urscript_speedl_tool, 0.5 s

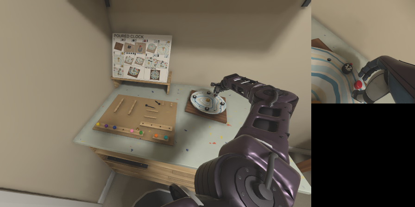R 428 461 584, 4 100 6, 36 -7 93, 29, tips 14 17 105, 20 58 105, 6 58 105, -9 34 54, -18 33 48. Base. Head -34 44. Camera 529, 0 69 72, 100 0 0

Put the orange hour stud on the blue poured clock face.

speedl(in_tool([0.120, -0.170, -0.053, -0.01, 0.07, -0.86]), a=5)
rq_move(172)
set_thumb([-0.001, 0.006, 0.000])
set_index([0.000, 0.000, 0.000])
set_middle([0.000, 0.000, 0.000])
set_ring([0.000, 0.001, 0.002])
set_little([0.002, -0.001, 0.003])
set_base([0.000, 0.000, 0.000])
set_head([0.00, 0.00])
